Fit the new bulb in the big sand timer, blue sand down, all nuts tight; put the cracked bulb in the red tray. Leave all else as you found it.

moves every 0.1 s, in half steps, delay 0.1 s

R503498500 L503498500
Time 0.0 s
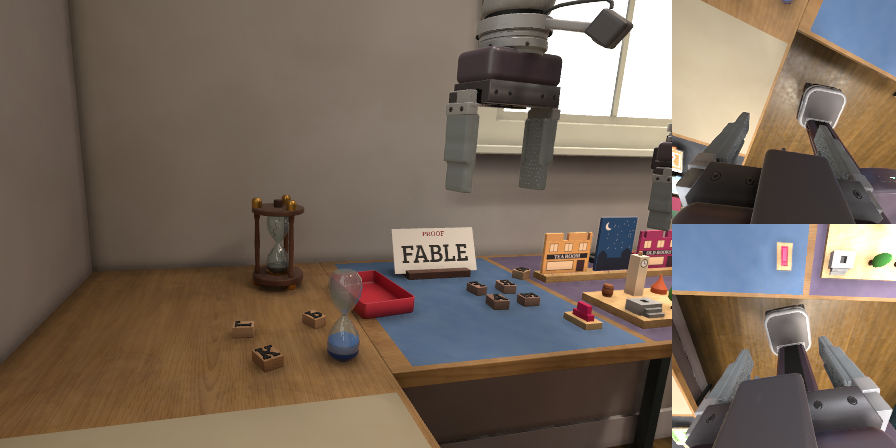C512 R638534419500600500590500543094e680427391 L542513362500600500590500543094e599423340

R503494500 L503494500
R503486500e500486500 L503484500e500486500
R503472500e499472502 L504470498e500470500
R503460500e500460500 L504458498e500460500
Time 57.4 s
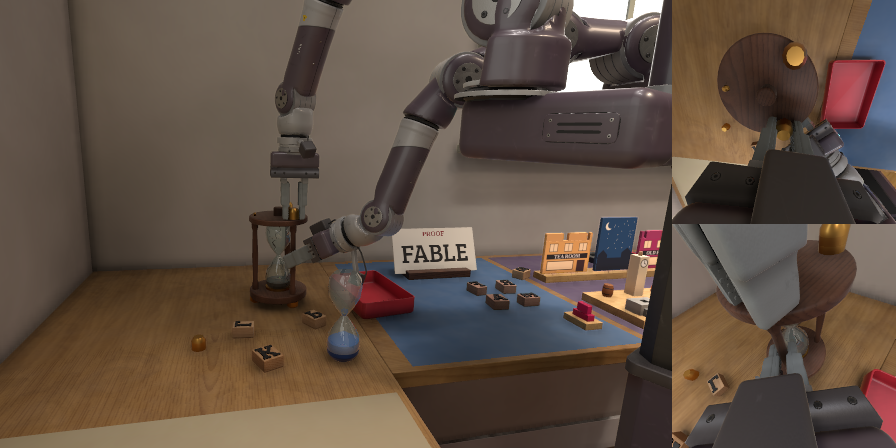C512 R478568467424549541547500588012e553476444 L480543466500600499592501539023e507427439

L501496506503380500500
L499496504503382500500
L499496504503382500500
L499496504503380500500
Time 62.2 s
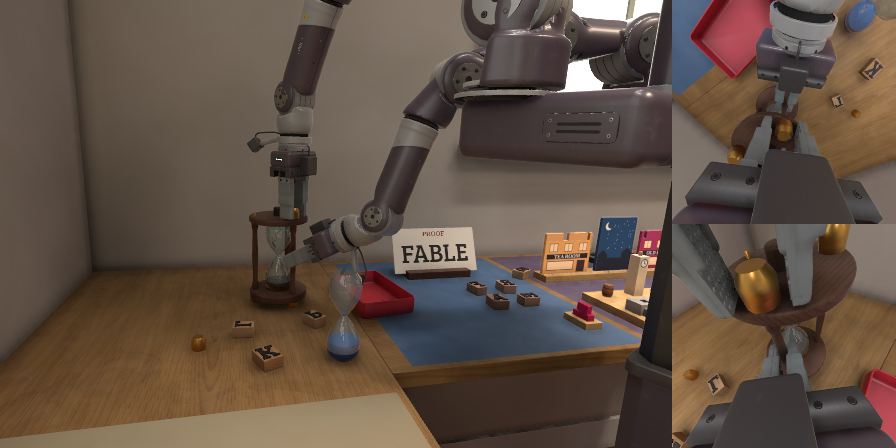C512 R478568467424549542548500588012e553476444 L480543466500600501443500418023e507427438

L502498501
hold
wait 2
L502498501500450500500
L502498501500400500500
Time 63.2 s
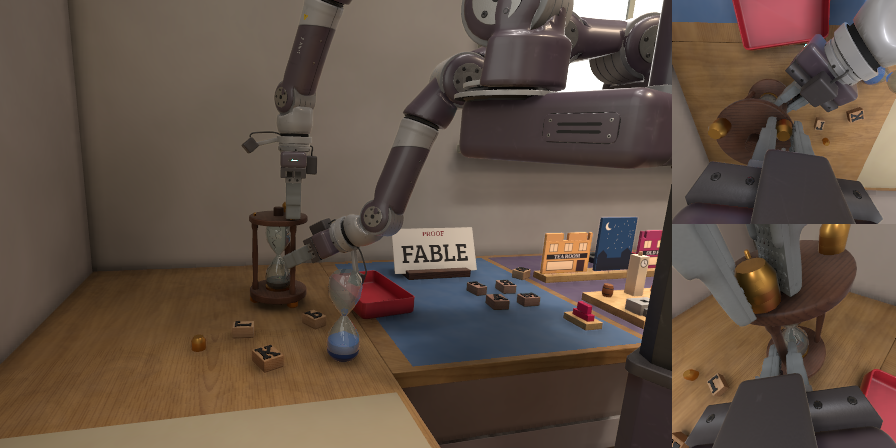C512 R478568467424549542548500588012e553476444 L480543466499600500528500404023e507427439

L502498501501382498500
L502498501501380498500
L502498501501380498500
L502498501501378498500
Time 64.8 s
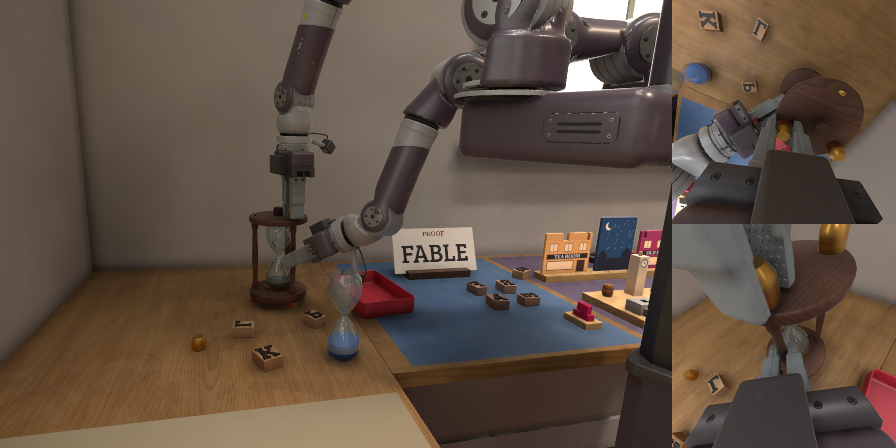C512 R478568467424549541548500588012e553476444 L480542466500600500433500575023e507427439

L502498501500380500500
L502498501500382500500
L502498501502380501500
L502498501502386501500
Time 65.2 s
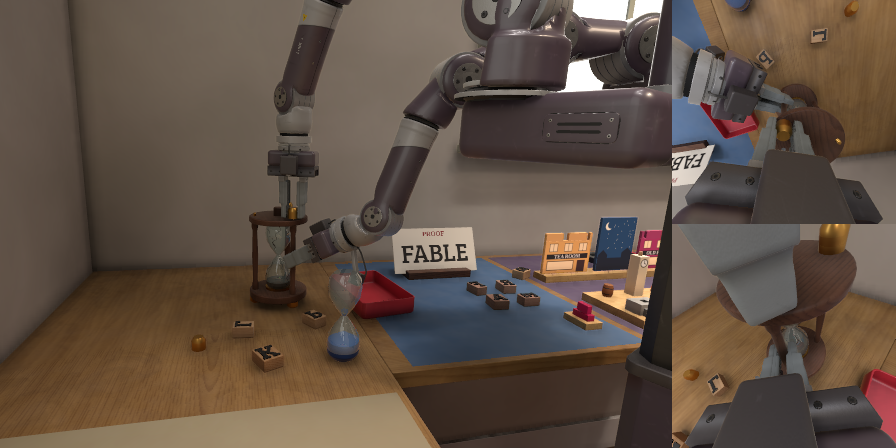C512 R478568467424549541548500588012e553476444 L480542466500600500400500494023e507427439

L502498501500416500500
L502498501500450500512
L502498501502476501500
hold
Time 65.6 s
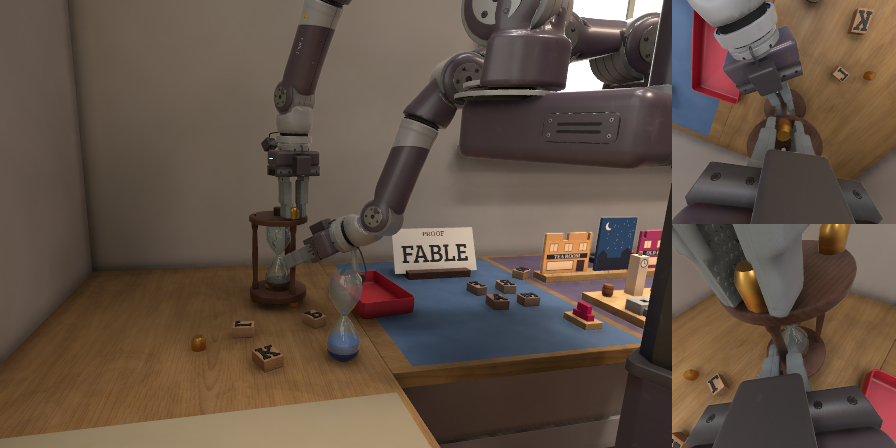C512 R478568467424549541548500588012e553476444 L480542467500600500418500443035e507427439

L504498498500500500500
L504498498500510500500
L503498500500550500500
L503498500500594500500
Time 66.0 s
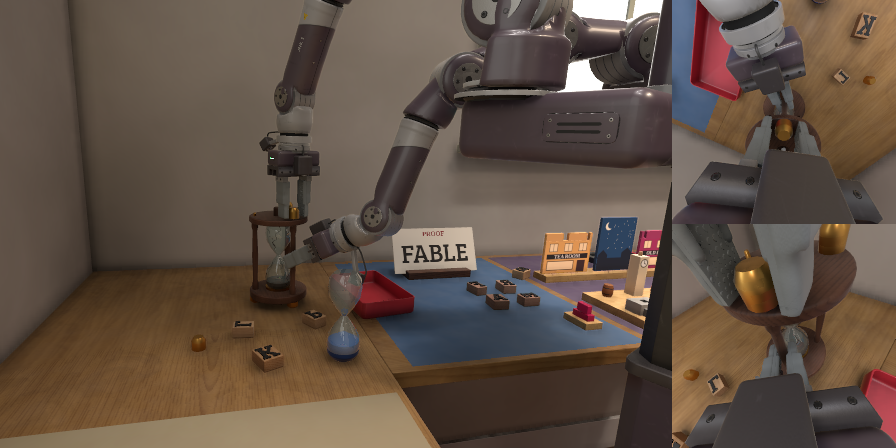C512 R478568467424549541548500588012e553476444 L480542467500600501414500448035e507427438

L503500500499616502500
L503498500499618502500
L503498500500620500500
L500498500500622500500
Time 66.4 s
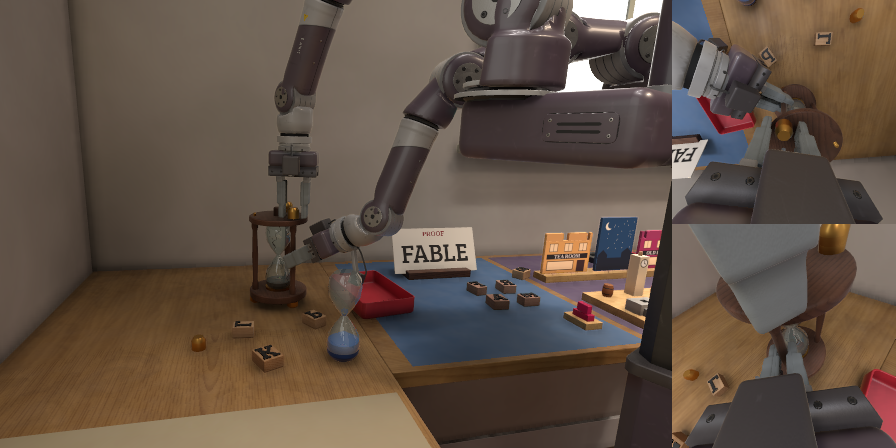C512 R478568467424549541548500588012e553476444 L480542467500600500405500530035e507427438

L501498498500620500500
L503498500500620500500
L503498500499618502500
L503498500499620502500
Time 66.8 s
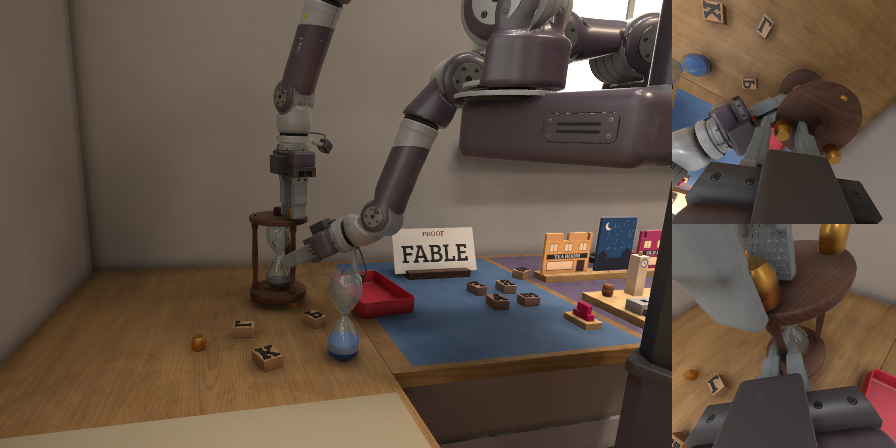C512 R478568467424549541548500588012e553476444 L480542467500600500464500593035e507427438

L503498500500618500500
L503500500500618500500
L503500500500620500500
L503498500499620502500
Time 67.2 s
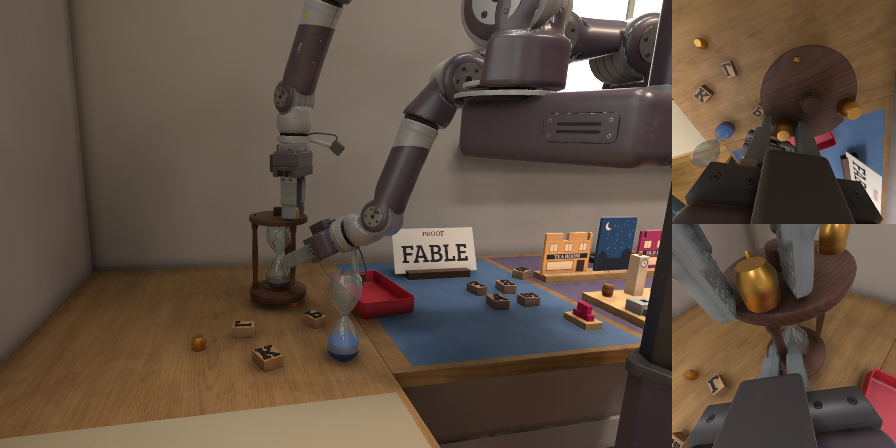C512 R478568467424549542548500588012e553476444 L480543467500600500550500586035e507427438

L502498501499620502500
L502498501500618500500
L503498500500618500500
L503498500499620502500
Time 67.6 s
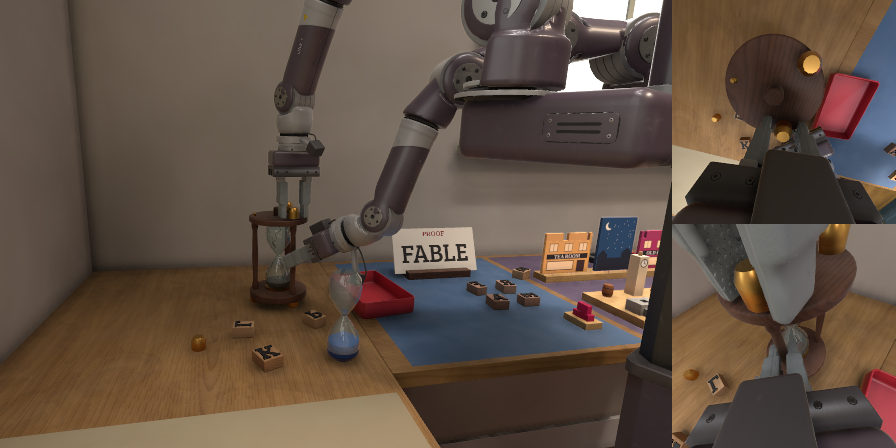C512 R478568467424549542548500588012e553476444 L480542467500600500599500515035e507427438

L503498500499620502500
L503498500500620500500
L501498498500620500500
L501498498502620501500
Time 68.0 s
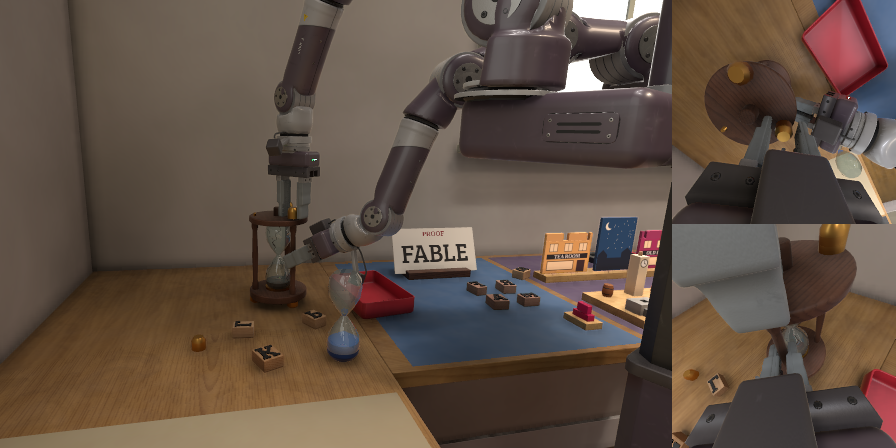C512 R478568467424549541548500588012e553476444 L480542467500600500573500432035e507427438

L503498500502620501500
L503498500499618502500
L502498501499618502500
L502498501500614500500
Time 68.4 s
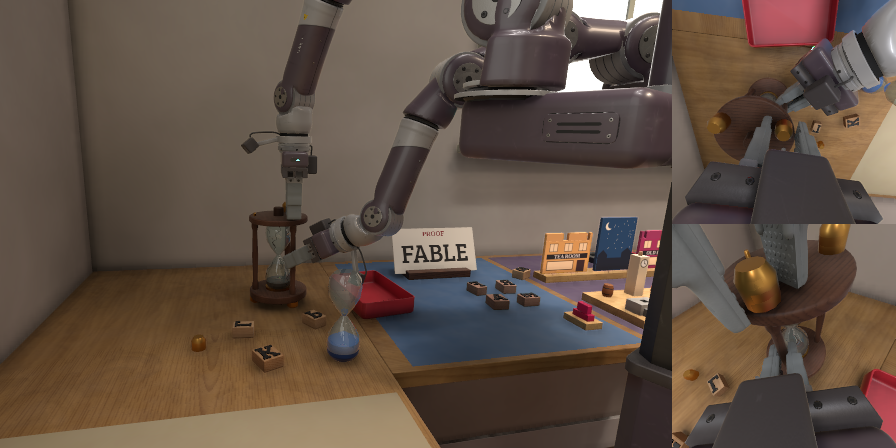C512 R478568467424549541548500588012e553476444 L480542467500600500493500400035e507427438

L503498500500586500500
L503498500502550501465
L503498500502522501500
L503498500500506500500
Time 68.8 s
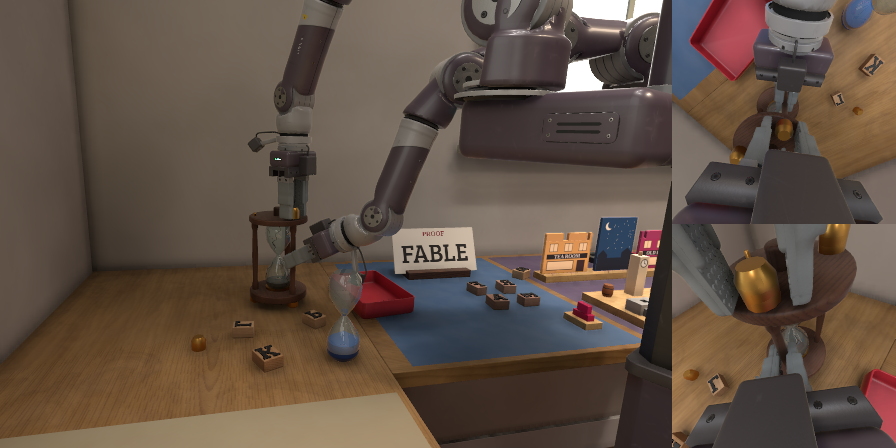C512 R478568467424549542548500588012e553476444 L480542467500600501442500418035e507427438

hold
hold
hold
hold
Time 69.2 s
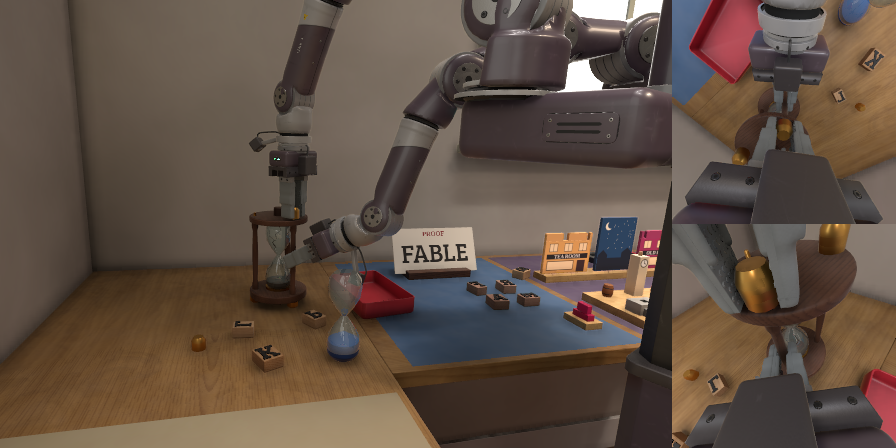C512 R478568467424549542548500588012e553476444 L480542467500600500442500419023e507427438

L503498500
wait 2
L503498500500450500500
L503498500500402500500
L503498500500382500500
L503498500500380500500
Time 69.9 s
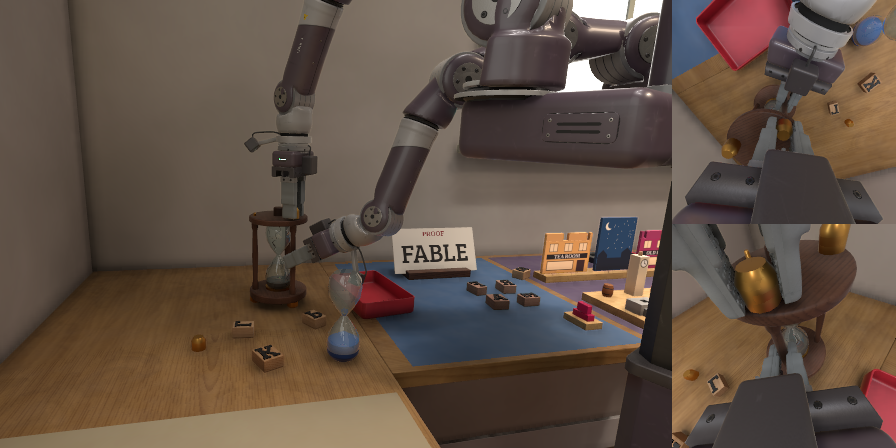C512 R478568467424549542548500588012e553476444 L480542466500600500484500401023e507427438

L503498500500380500500
L503498500500382500500
L502498501501380498500
L502498501501380498500
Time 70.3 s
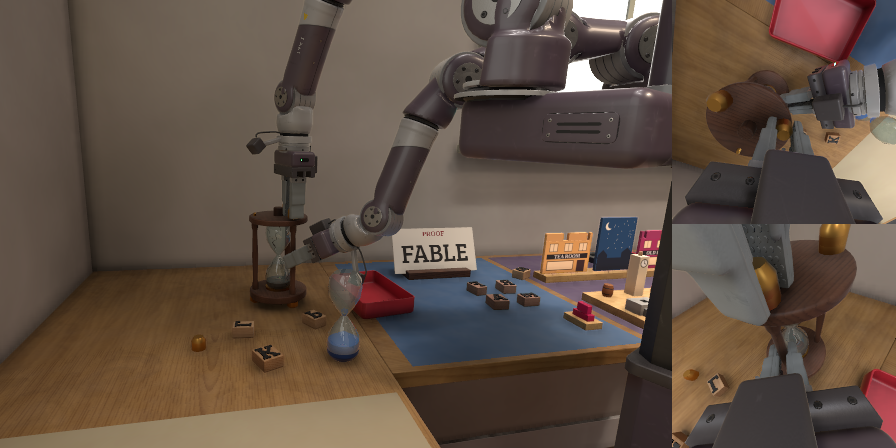C512 R478568467424549542548500588012e553476444 L480542466499600500567500426023e507427438

L503498500500380500500
L504498501500380500500
L503498502501380498500
L502498501501382498500
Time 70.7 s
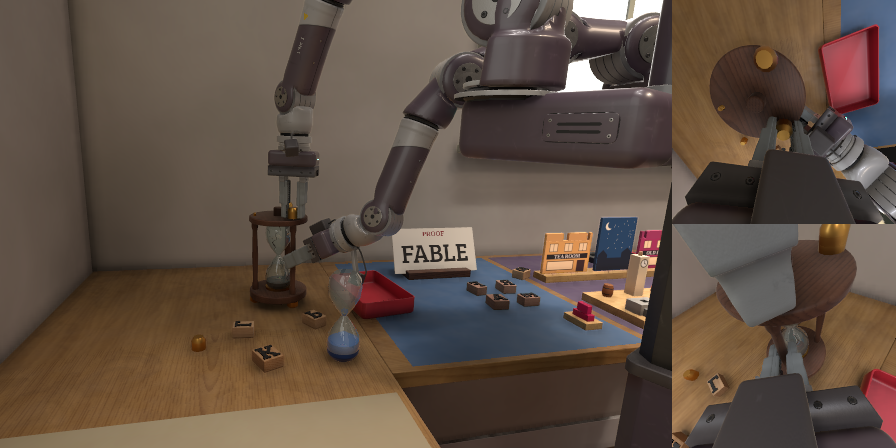C512 R478568467424549541548500588012e553476444 L480542466500600500600500507023e507427438

L502498501500382500500
L502498501500380500500
L502498501502380501500
L502498501502378501500
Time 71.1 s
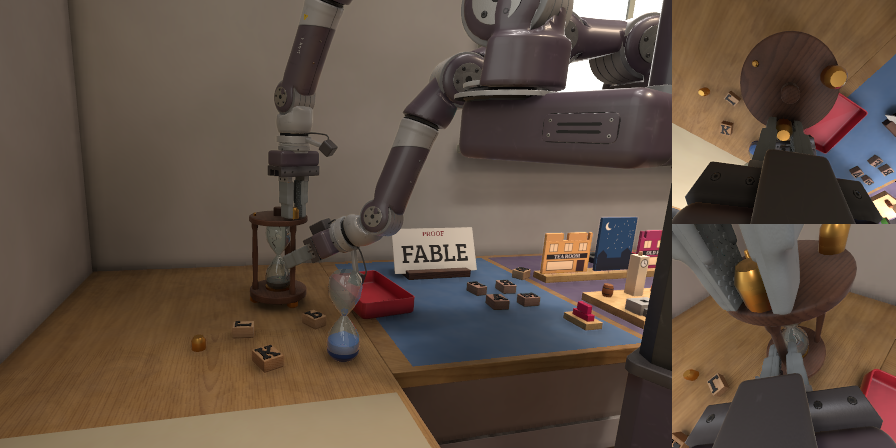C512 R478568467424549541548500588012e553476444 L480542466500600500558500581023e507427438

L502498501502380501500
L502498501501380498500
L502498501501380498500
L500496500500380500500
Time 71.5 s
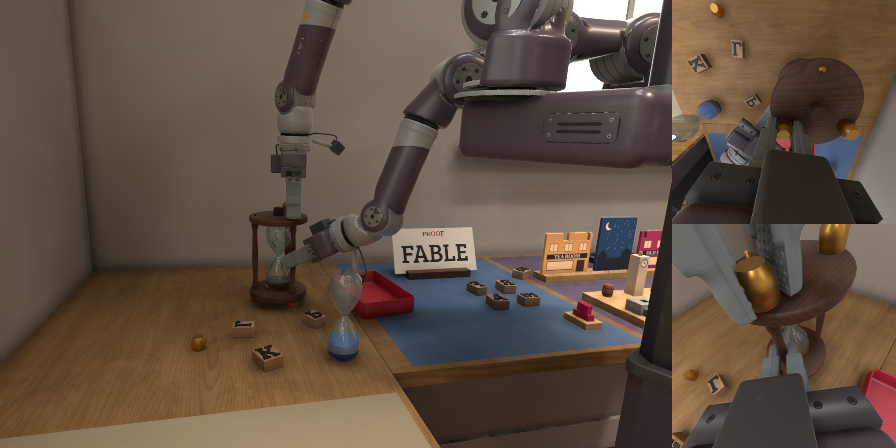C512 R478568467424549541548500588012e553476444 L480542466500600500472500596023e507427438

L501496498502380501500
L503498500502380501500
L503498500500380500500
L500498500500382500500
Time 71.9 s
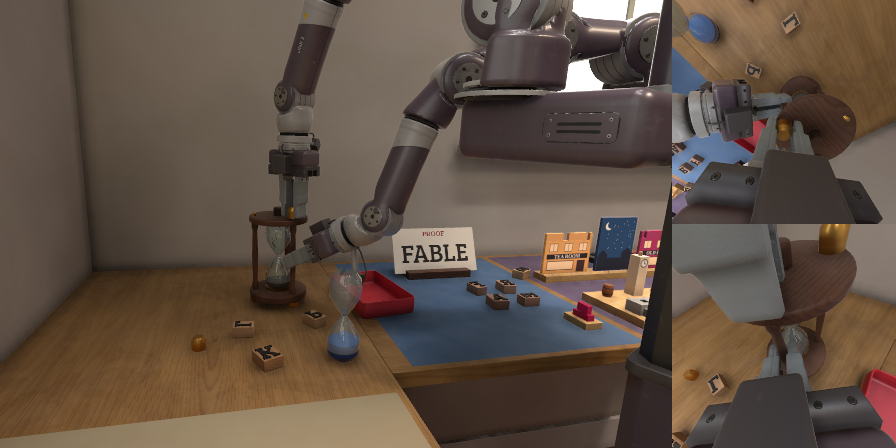C512 R478568467424549542548500588012e553476444 L480542466500600501408500538023e507427438

L503498500500380500500
L503498500500386500500
L503498500500416500500
L503496500500450500500
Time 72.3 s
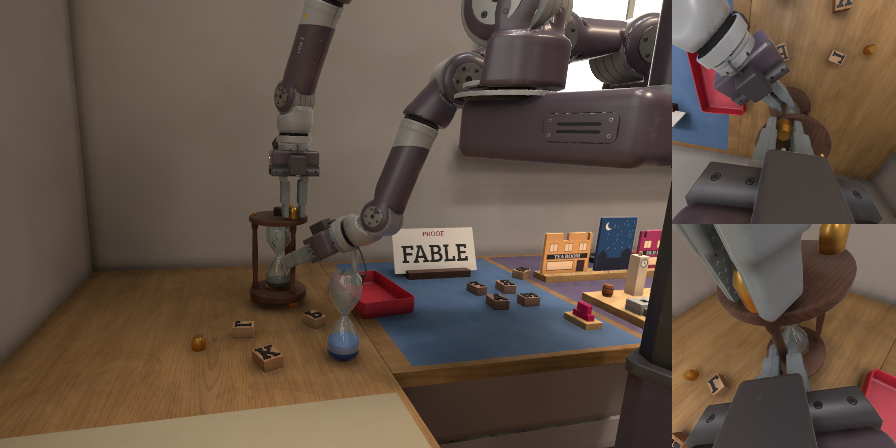C512 R478568467424549542548500588012e553476444 L480542466500600500410500456023e507427438

L503494500500478500500
L503492500500494500500
L503492500
hold
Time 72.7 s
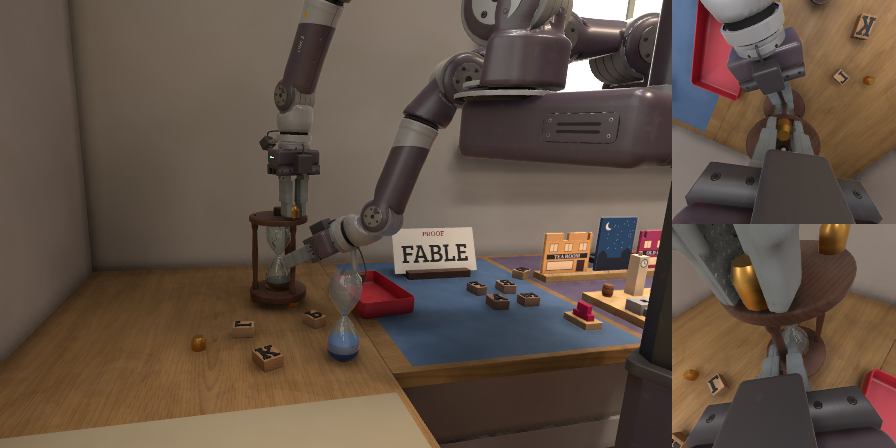C512 R478568467424549542548500588012e553476444 L480541466500600501418500443023e507426438

hold
hold
L503488500
L501476498
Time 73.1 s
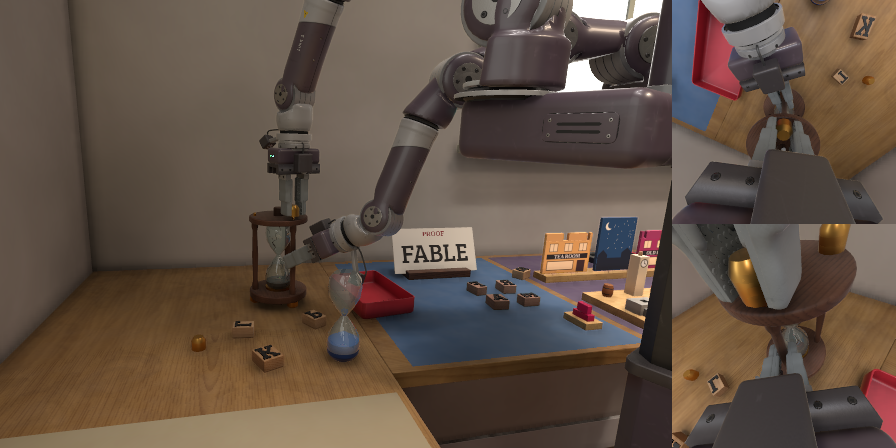C512 R478568467424549542548500588012e553476444 L480540466500600501418500443023e508425438

L499456494500504500500
L496446485500514500500
L486454459500536500500
L475476433497560500500
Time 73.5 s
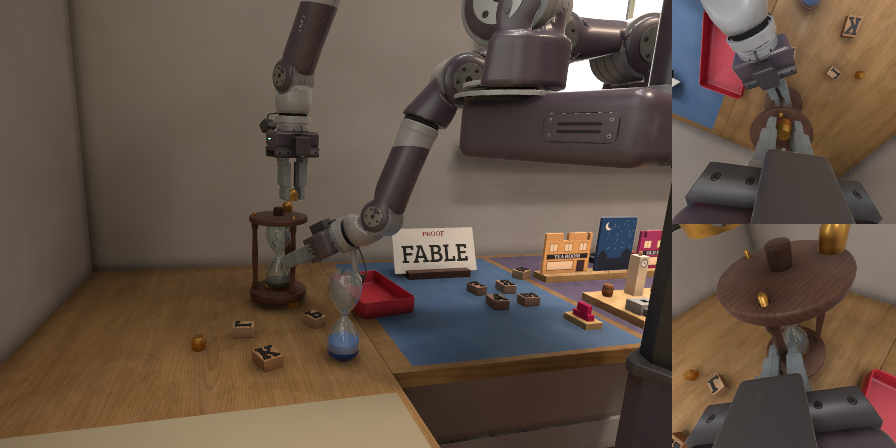C512 R478568467424549542548500588012e553477444 L478531462500600501411500454023e509418433

L465498413497582500500
L461516403499596502500
L464540402499604502500
L466560409499608502500
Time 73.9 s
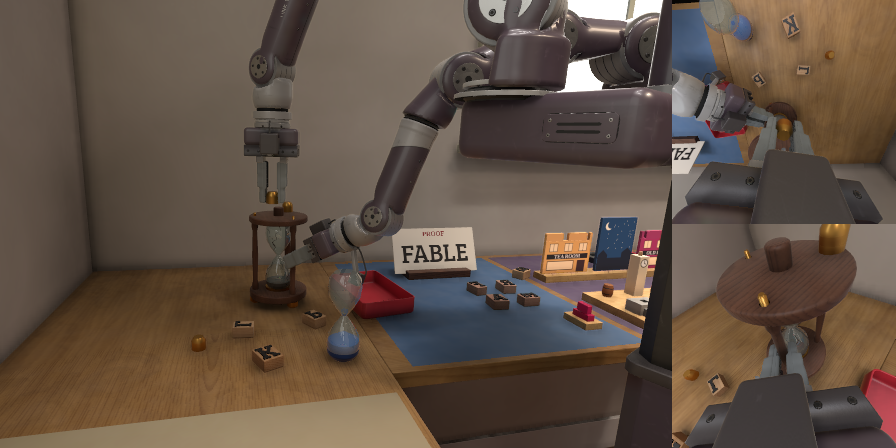C512 R478568467424549541548500588012e553476444 L470535443500600501402500521023e502418422

L470576417499608502500
L470586420498608503500
L471592425498608503500
L473596429499606502500
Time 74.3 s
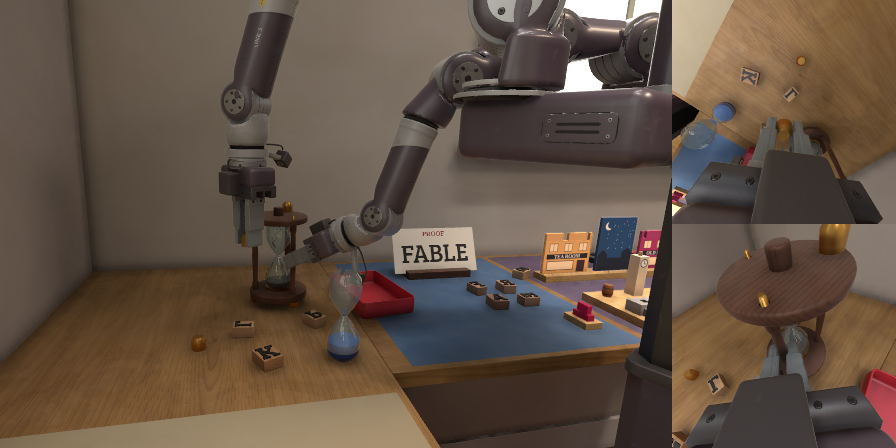C512 R478568467424550541547500588012e553476444 L462553426501600500447500585023e491432414

L475600431500606503500
L475600431500604503500
Re498506499 L477594435499598504500e460590460
L479586441498590503500
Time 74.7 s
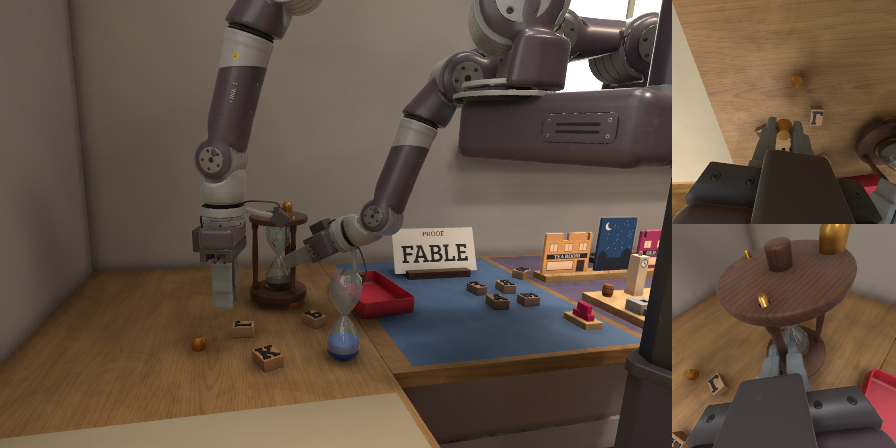C512 R478568467424550541548500588012e553476444 L456574411501600501521499598023e482452405

L482570451499574502500
L486556462499558502500
L492542474500540503500
L497532488500522503500
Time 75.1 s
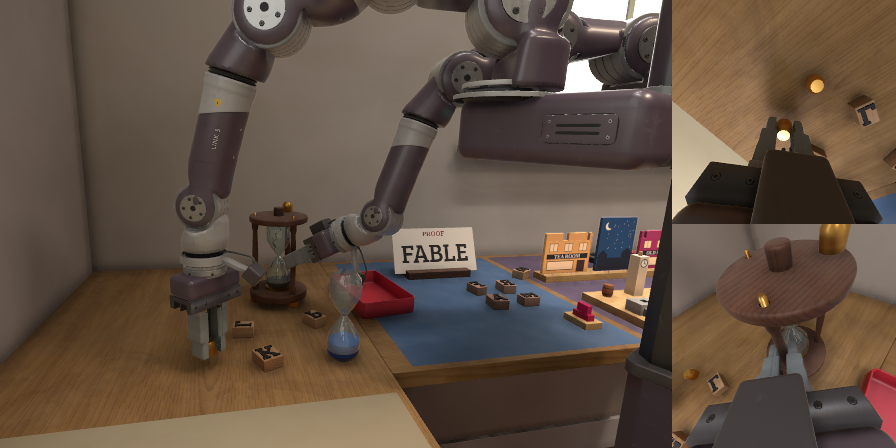C512 R478568467424550541547500588012e553476444 L452587403500600501562499579023e479465399

L498522496499510502500
L501516498
L503508500
L503504500
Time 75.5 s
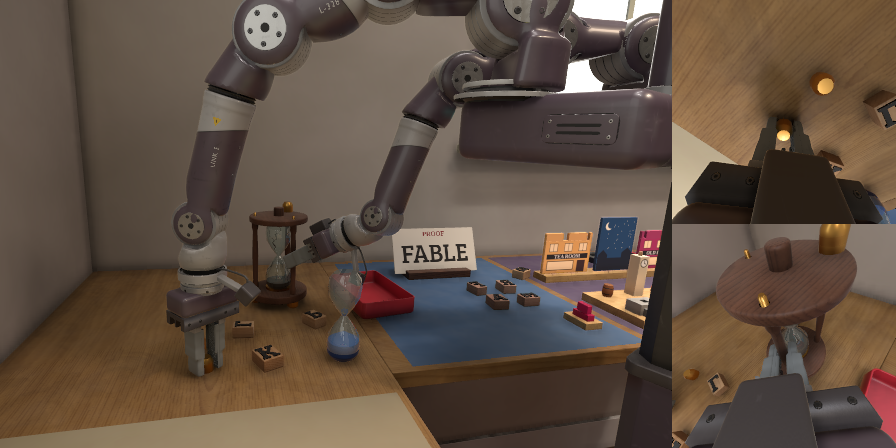C512 R478568467424550541547500588012e553476444 L452591402500600500565500576023e479469399

hold
hold
L502502501500498500519
hold
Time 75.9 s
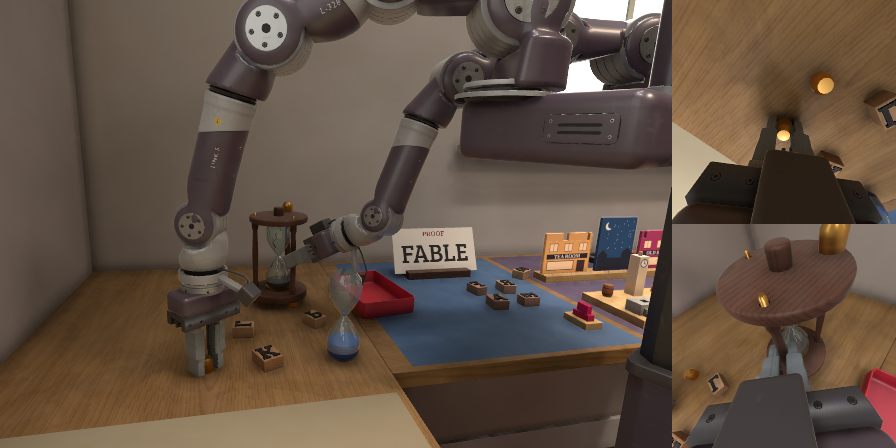C512 R478568467424550541547500588012e553476444 L452591402500600500565500576029e479470399

hold
hold
L503492500
L503482500
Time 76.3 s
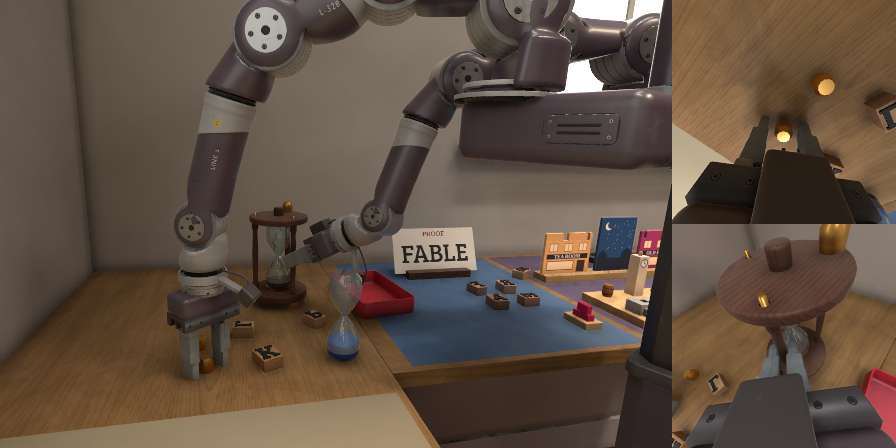C512 R478568467424550541548500588012e553476444 L452591402500600500565500576042e479469399

L502464501500502500500
L502444504500506500500
L503426512500520500500
L508416526500542500500
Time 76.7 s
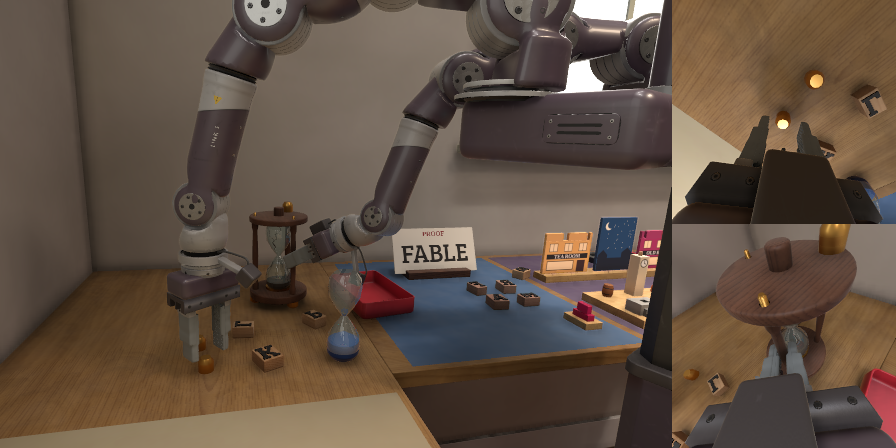C512 R478568467424549541548500588012e553476444 L452580404499600500570500572042e480458400

L513404540500564500500
L514392551498582499500
L517386558498592499500
L516386562500596497500
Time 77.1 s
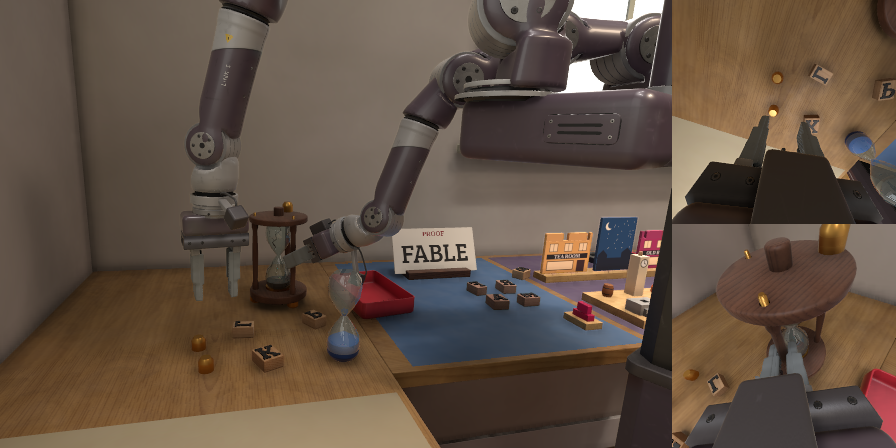C512 R478568467424549542548500588012e553476444 L455558414499600500597501523042e485437406

L518392569500600497500
L521402581498604499500
L524416594500608500500
L527430606501612498500
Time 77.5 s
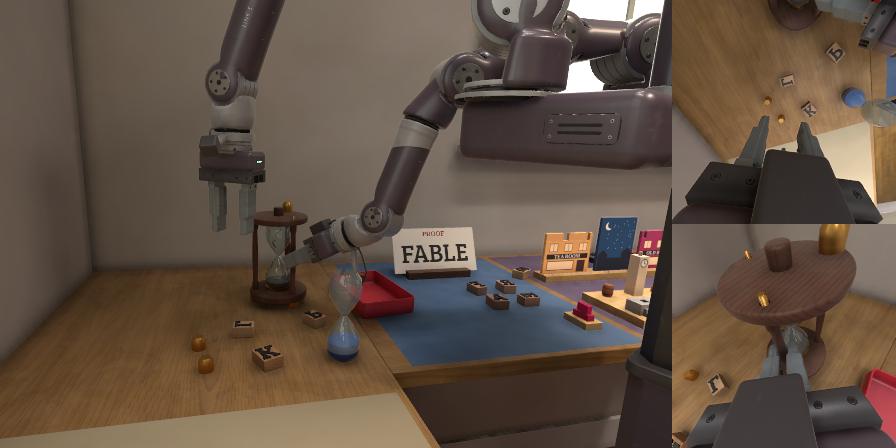C512 R478568467424549542548500588012e553477444 L460537430499600500586501450042e495421415

L530448616500610497500
L533466623498606499500
L532478627500602500500
L533490625501598498500
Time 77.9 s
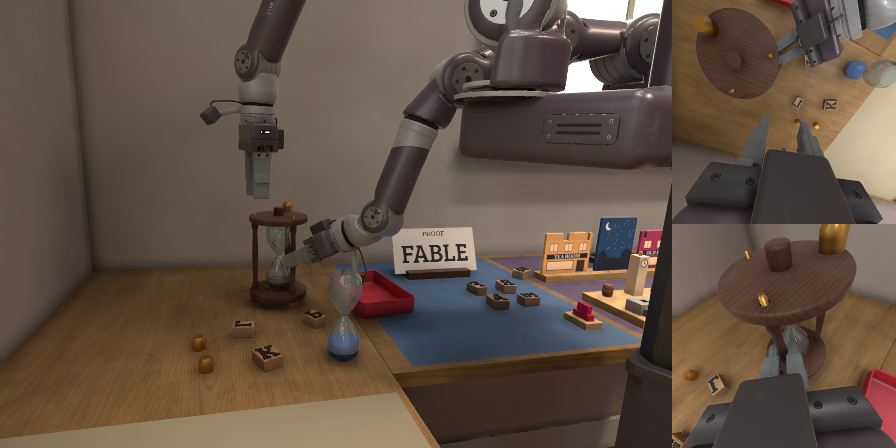C512 R478568467424549542548500588012e553476444 L466529456499600499525500403042e503419429

L533500623501594498500
L532504617503592500500
L530508603503584500500
L523512583502572501500
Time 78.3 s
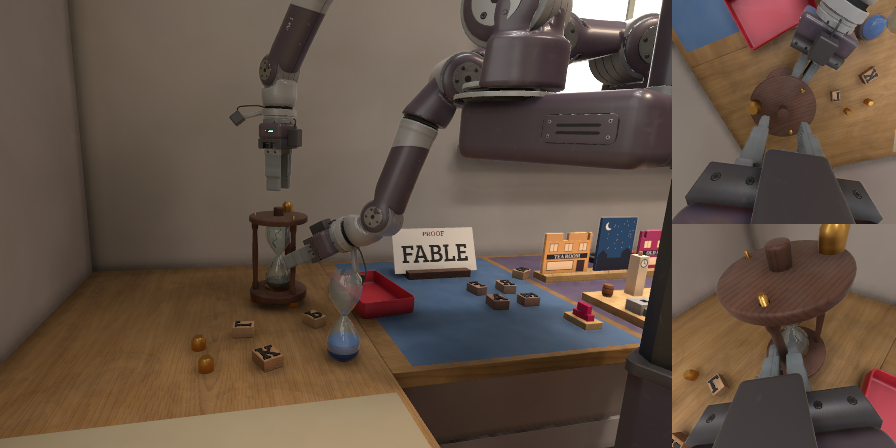C512 R478568467424549542548500588012e553476444 L473530480500600499460499408042e507425442

L515516556502554501500
L509516527501534498500
L504512511501518498500
L503506502502508501500
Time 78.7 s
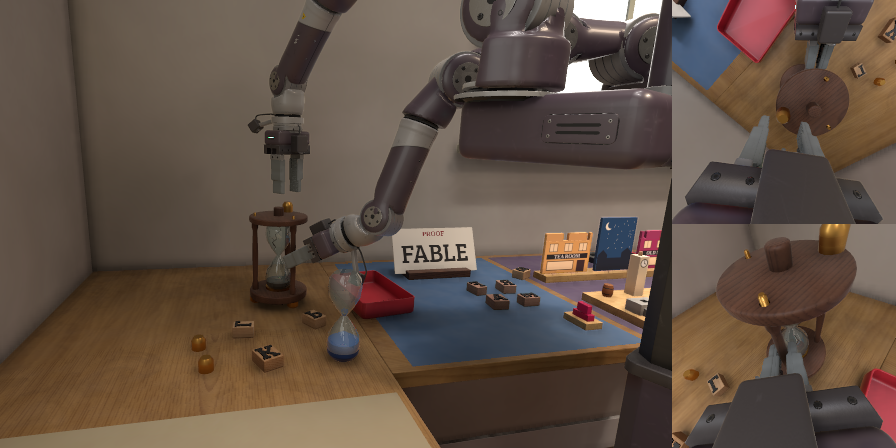C512 R478568467424549542548500588012e553476444 L475533488500600500435500424042e508431446

L503502500502504501500
L503500500
hold
L502498501
hold
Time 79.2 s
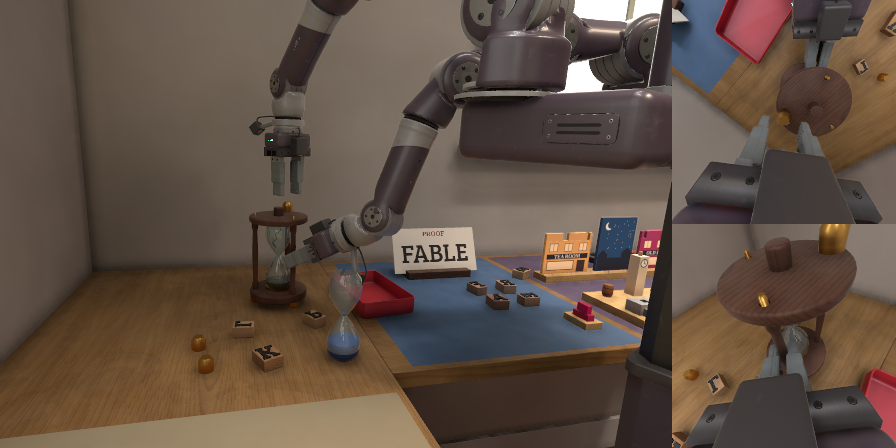C512 R478568467424550542548500588012e553476444 L475534488500600500434500425042e508431446

hold
L503508500
L503518500
L503528500
L503534500
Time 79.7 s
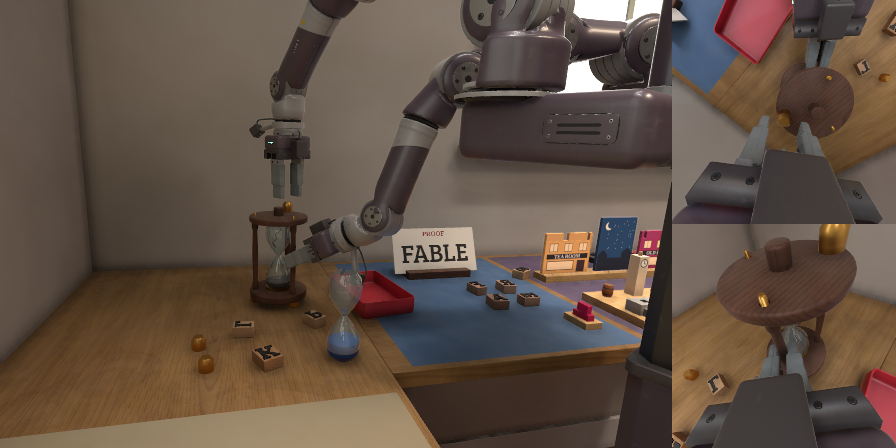C512 R478568467424550542548500588012e553476444 L475537488500600500434500425042e507434447

L503530500
L503520500
L503510500
hold
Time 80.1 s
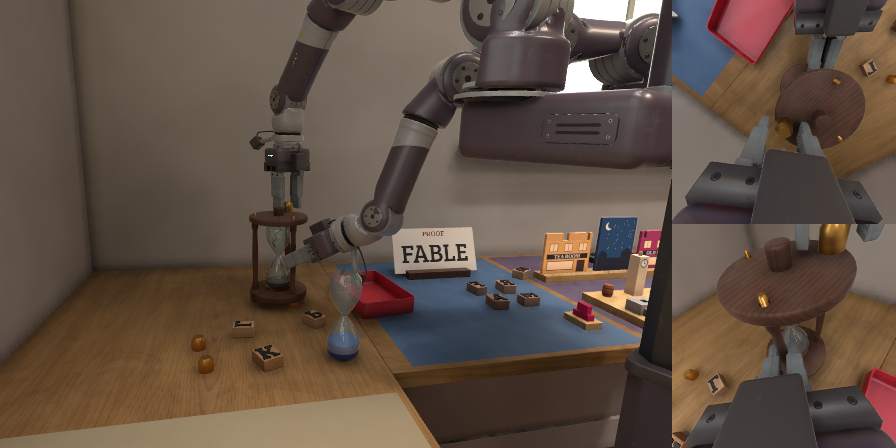C512 R478568467424550542548500588012e553476444 L475543488500600500434500425042e507438448

L503500500
L503498500500500500460
L503498500500500500460
L503498500500500500477
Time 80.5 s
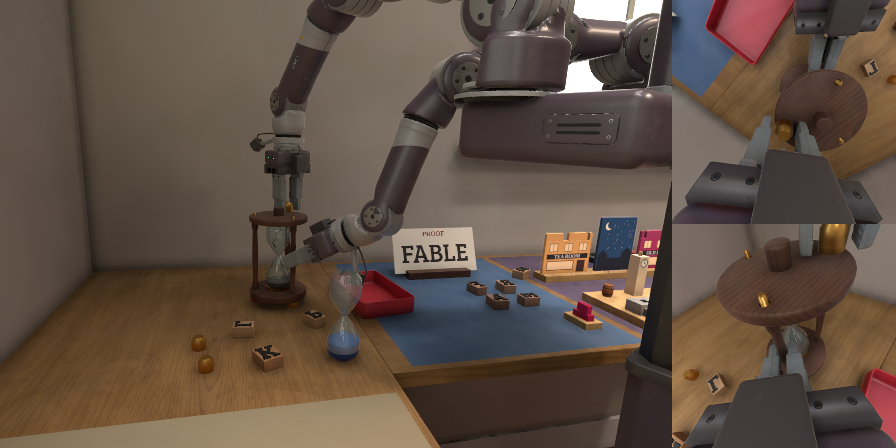C512 R478568467424550542548500588012e553476444 L475543488500600500434500425023e507438448

hold
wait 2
L503498500500450500500
L503498500500400500500
L503498500500380500500
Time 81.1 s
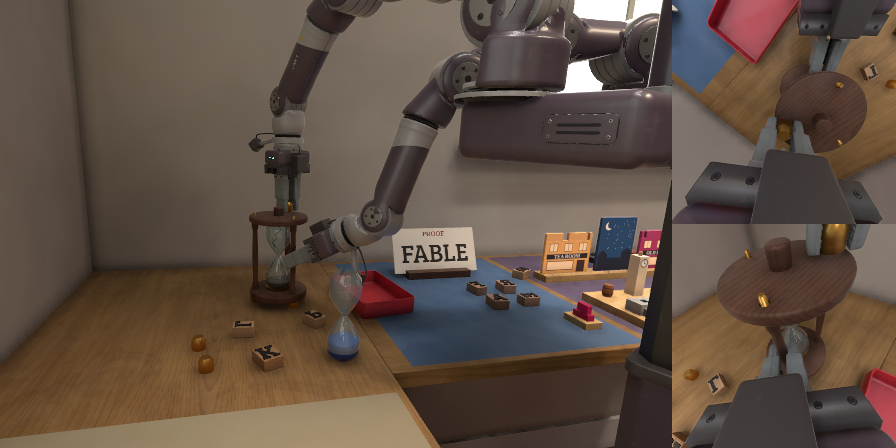C512 R478568467424550542548500588012e553476444 L475543488500600500454500411023e507438448

L502498501500380500500
L503498502500380500500
L503498502500382500500
L503498502501380498500
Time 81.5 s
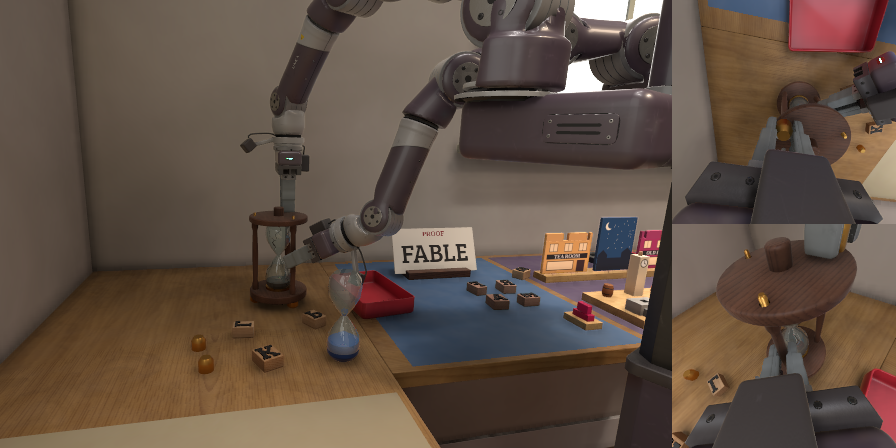C512 R478568467424549542548500588012e553476444 L475543487499600500541500409023e507438448

L503498502501378498500
L503498502501382498500
L503498502501382498500
L503498502501380498500
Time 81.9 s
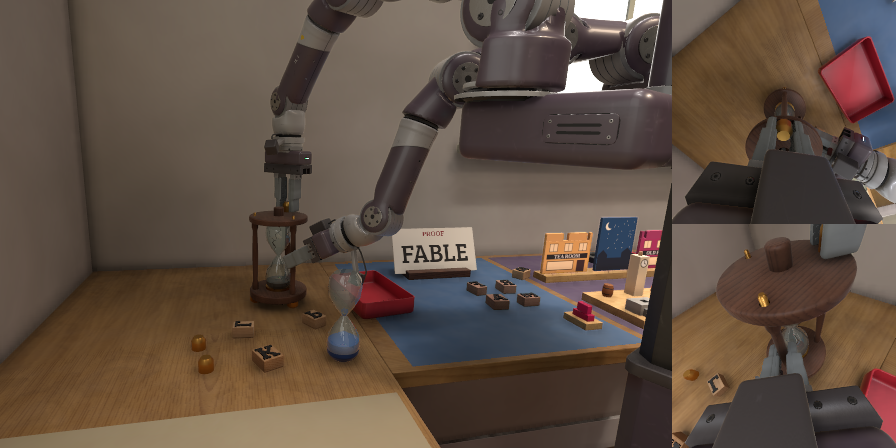C512 R478568467424550542548500588012e553476444 L475543487499600500597500475023e507438448

L502498504503380500500
L502498504503380500500
L500498503503380500500
L500498503503380500500
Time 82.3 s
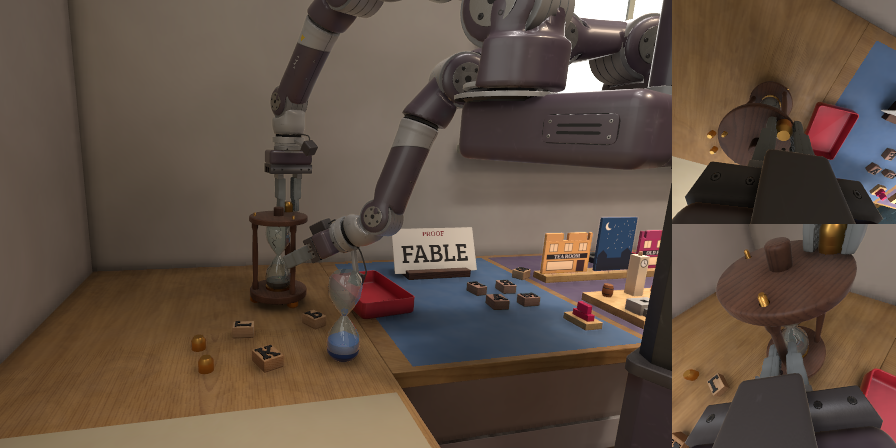C512 R478568467424549542548500588012e553476444 L475543487500600499580501560023e507438448

L500498503503380500500
L500498503503382500500
L500498503502380501500
L500498503502378501500
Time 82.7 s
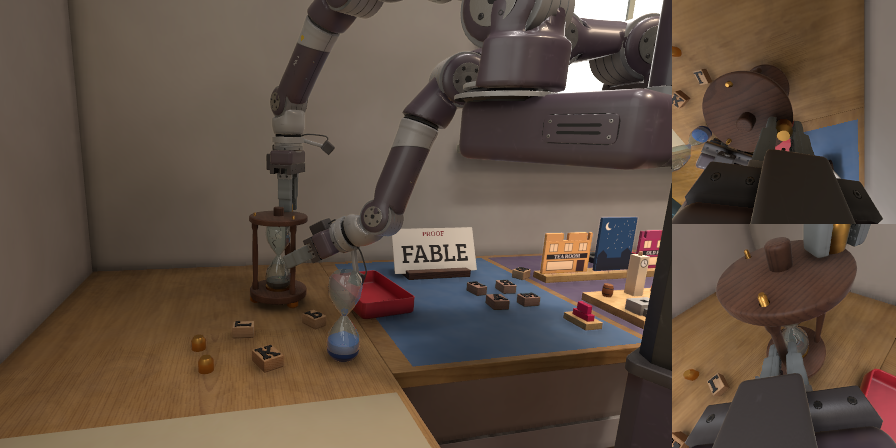C512 R478568467424550541548500588012e553476444 L475543487500600499503501600023e507438448

L500498503502380501500
L502498501502380501500
L502498501502380501500
L500498500502380501500
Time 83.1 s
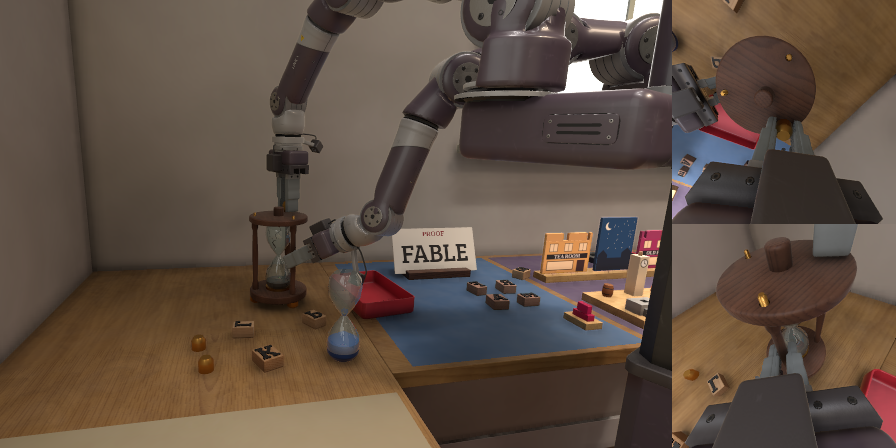C512 R478568467424549541548500588012e553476444 L475543488500600499424501565023e507438448

L502498501502380501500
L502498501502380501500
L502498501502384501500
L503498500502416501500
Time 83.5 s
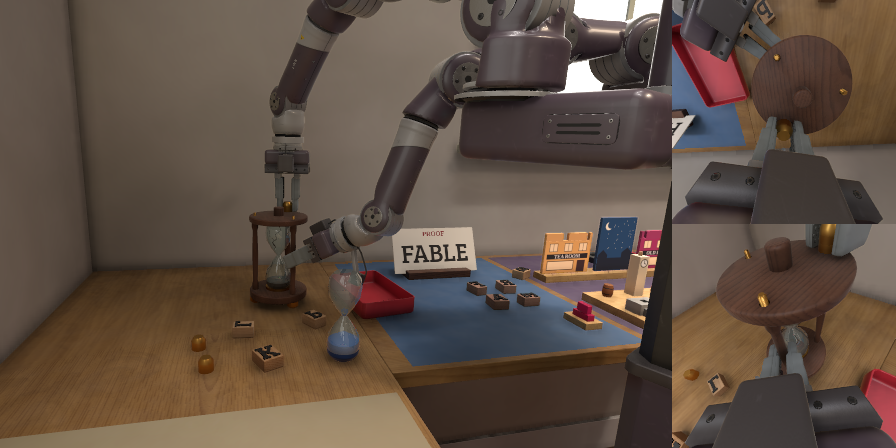C512 R478568467424549541548500588012e553476444 L475543488500600500402500482023e507438448

L503498500500450500512
L503498500500478500500
hold
hold
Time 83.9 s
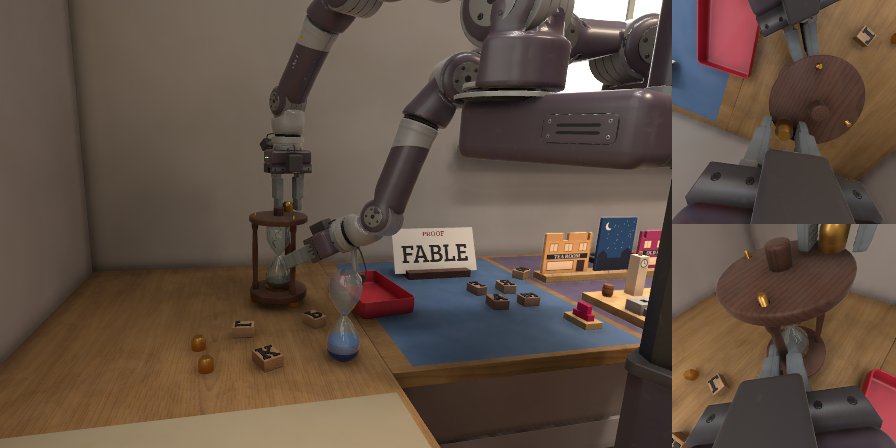C512 R478568467424549541548500588012e553476444 L475543488500600500413500450035e507438448

L502498501500508503500
L502498501500550503500
L503498500500594500500
L501498498500616500500
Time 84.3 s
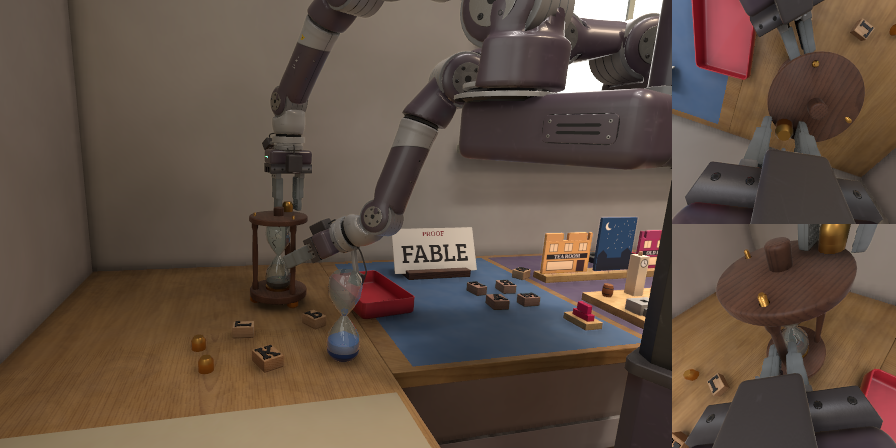C512 R478568467424549542548500588012e553476444 L475543488499600500404500473035e507438448

L501498498500620500500
L503498500499620502500
L503498500499620502500
L503498500500620500500
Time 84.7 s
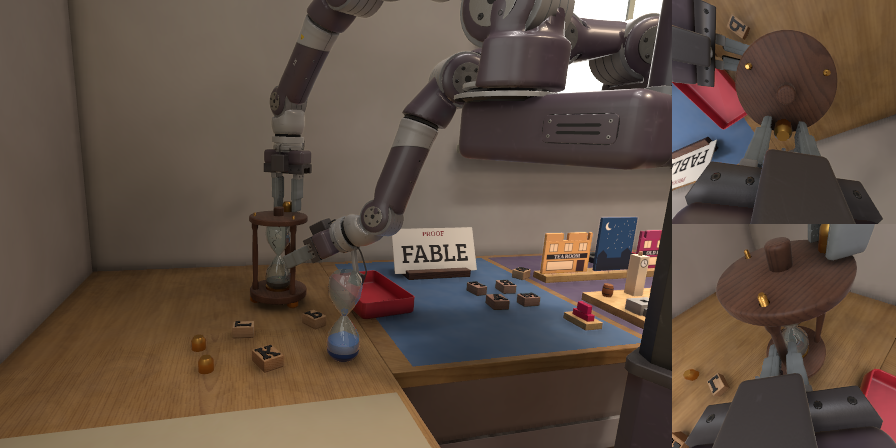C512 R478568467424549541548500588012e553476444 L475543488499600500418499558035e507438448

L503498500500622500500
L503498500500618500500
L503498500500618500500
L503498500499620502500
